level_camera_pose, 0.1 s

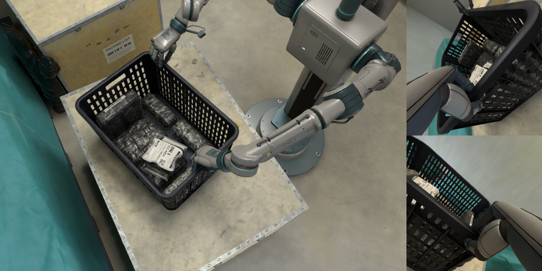R -139 997 774, -25 94 -22, -66 -33 -67, 11, tips 16 32 121, 21 59 122, 4 57 123, -12 58 120, -28 61 108. L 21 1005 357, -22 95 -20, 70 1 -71, 8, tips 16 -39 122, 20 -61 122, 5 -62 123, -13 -63 119, -28 -61 108. Camera 1256, 2 90 43, 100 -2 0
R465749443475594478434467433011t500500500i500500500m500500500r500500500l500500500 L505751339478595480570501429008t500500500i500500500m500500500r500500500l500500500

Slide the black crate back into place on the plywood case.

R464749444474594477434465434000t504530486i499487496m501492496r501494498l500498500 L505751339478595479571501430000t504472484i500518494m500509496r500502499l501503500
